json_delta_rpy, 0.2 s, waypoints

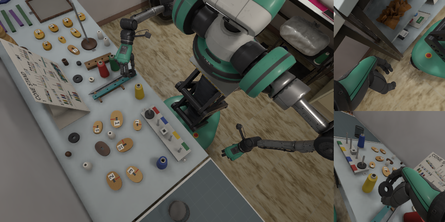R 367 -259 904, 6 25 -97, 84 51 18, 44, tips 15 12 124, 24 72 126, 6 71 125, -10 43 56, -22 42 50. L 118 364 626, -33 8 -94, -91 25 34, 30, tips 15 -24 124, 24 -69 125, 7 -69 126, -10 -40 66, -22 -39 59. Base. Camera 617 266 1698, -31 -28 -91, -78 62 7

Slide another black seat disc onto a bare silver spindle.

{"right": {"position": {"x": 24.7, "y": 51.6, "z": 7.8}, "rotation": {"roll": 1.0, "pitch": -0.6, "yaw": 0.5}, "grip": 0.32, "thumb": {"thumb_x": 0.8, "thumb_y": 13.8, "thumb_z": -1.3}, "index": {"index_x": -0.9, "index_y": -6.6, "index_z": -1.3}, "middle": {"middle_x": -0.1, "middle_y": -6.9, "middle_z": -2.0}, "ring": {"ring_x": -0.1, "ring_y": 0.2, "ring_z": -0.2}, "little": {"little_x": 0.3, "little_y": 0.0, "little_z": 0.0}}, "left": {"position": {"x": 0.2, "y": 0.2, "z": 0.6}, "rotation": {"roll": -0.2, "pitch": -0.3, "yaw": -0.2}, "thumb": {"thumb_x": 0.2, "thumb_y": 0.2, "thumb_z": 0.0}, "index": {"index_x": 0.0, "index_y": -0.1, "index_z": 0.0}, "middle": {"middle_x": 0.0, "middle_y": -0.1, "middle_z": 0.0}, "ring": {"ring_x": 0.0, "ring_y": 0.0, "ring_z": -0.3}, "little": {"little_x": 0.2, "little_y": 0.0, "little_z": 0.0}}, "base": {"forward": 0.0, "left": -0.1, "turn_left": 0.0}}
